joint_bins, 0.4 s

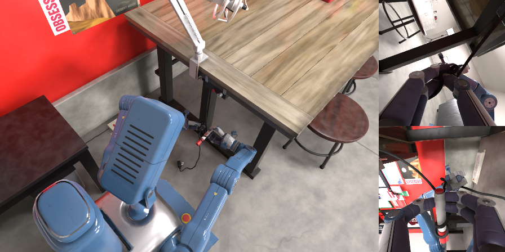R joints 115 -14 62 97 -92 52, 601 126 407, -18 98 2, -1 2 -100, 11, tips 0 -17 131, 12 11 130, -12 11 130. L joints 125 29 97 92 -82 1, 615 175 381, 48 -86 16, -40 -5 92, 0, tips 0 -15 137, 12 7 141, -12 13 139. Torso joints 15. Camera -26 -311 1491, 43 40 -81, 71 -70 3

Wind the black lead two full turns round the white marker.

128 128 128 128 128 128 0 128 128 128 128 128 128 128 128 128 130 132 140 125 129 117 0 128 128 128 128 128 128 128 128 128 128
